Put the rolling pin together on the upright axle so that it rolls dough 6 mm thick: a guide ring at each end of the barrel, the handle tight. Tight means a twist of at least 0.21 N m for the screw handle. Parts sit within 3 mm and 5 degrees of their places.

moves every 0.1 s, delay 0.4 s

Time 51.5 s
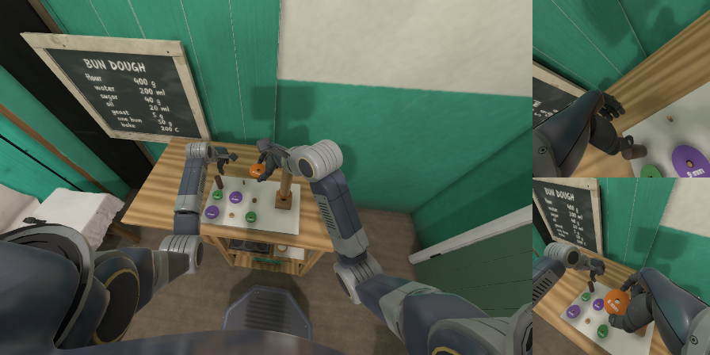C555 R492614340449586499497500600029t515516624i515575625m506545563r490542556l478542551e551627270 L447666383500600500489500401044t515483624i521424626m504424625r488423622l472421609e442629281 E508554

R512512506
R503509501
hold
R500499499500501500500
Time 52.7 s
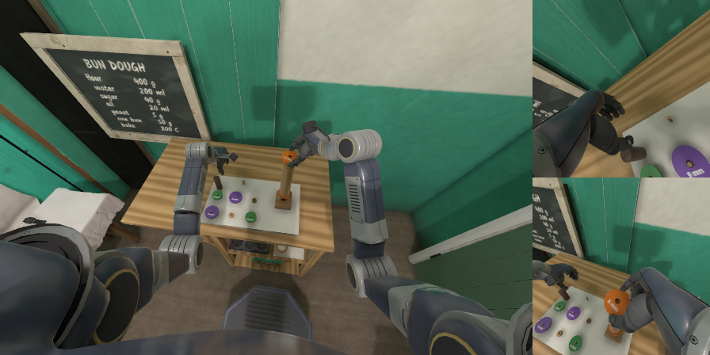C555 R514617354447585503506500600029t515516624i515576625m506545563r490542556l478542551e556627270 L447666383500600500489500401044t515483624i521424626m504424625r488423622l472421609e442629280 E508554

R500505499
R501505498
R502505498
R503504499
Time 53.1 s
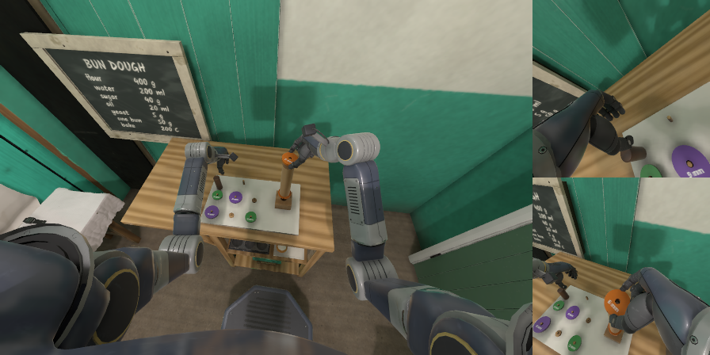C555 R515619354447585503506500600029t514516624i515575625m506545563r490543556l478542551e556627269 L447666383500600500489500401044t515483624i521424626m504424625r488423622l472421609e442629281 E508554

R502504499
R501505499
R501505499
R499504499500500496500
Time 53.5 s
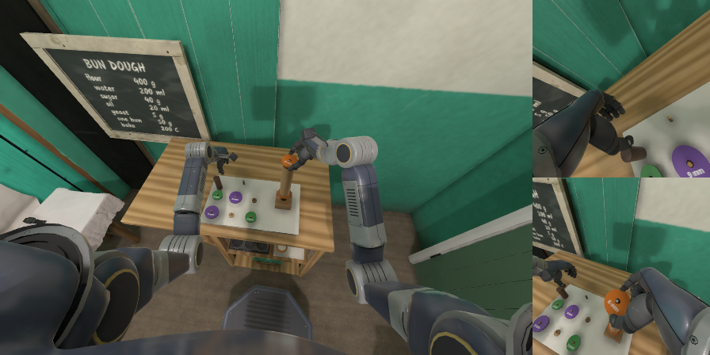C555 R515622354447585503506500600029t514516624i515575625m506545563r490543556l478542551e556628267 L447666383500600500489500401044t515483624i521424626m504424625r488423622l472421609e442628281 E508554

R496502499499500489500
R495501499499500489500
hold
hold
